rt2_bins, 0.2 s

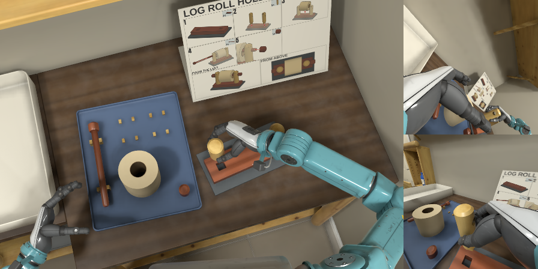R 453 -130 136, -7 63 -77, 97 21 8, 32, tips 17 23 127, 22 69 127, 4 71 128. L 391 232 188, 3 -98 17, -100 -2 9, 96, tips 15 12 123, 21 -106 124, 4 -106 125. Base. Camera 78 26 1370, 33 -10 -94, -28 -96 0

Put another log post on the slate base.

0 119 122 123 141 143 116 210 128 128 128 128 128 128 128 128 128 128 128 128 128 128 128 0 128 128 128 128 128 128 128 128 128 128 128 128
